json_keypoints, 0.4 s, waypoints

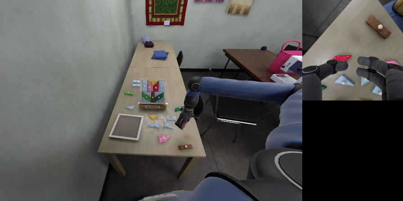R 534 -411 84, 0 0 -100, -39 92 0, 20, tips 0 -22 159, 15 20 160, -15 20 160. Base. Head -17 43. Camera 133 -33 809, 69 -21 -69, -30 -96 0
{"arm": {"points": [534.1, -410.7, 204.2, 541.3, -429.4, 84.2, 525.8, -392.6, 84.2], "thumb": [0.0, -22.3, 158.6], "index": [15.2, 20.2, 160.0], "middle": [-15.2, 20.2, 160.0]}, "base": [0.0, 0.0, 0.000], "head": [-0.301, 0.757]}

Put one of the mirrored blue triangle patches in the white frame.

{"arm": {"points": [625.0, -273.2, 200.8, 634.1, -291.2, 80.9, 615.0, -256.1, 80.8], "thumb": [0.0, -23.0, 158.4], "index": [15.2, 20.1, 160.5], "middle": [-15.2, 20.1, 160.5]}}
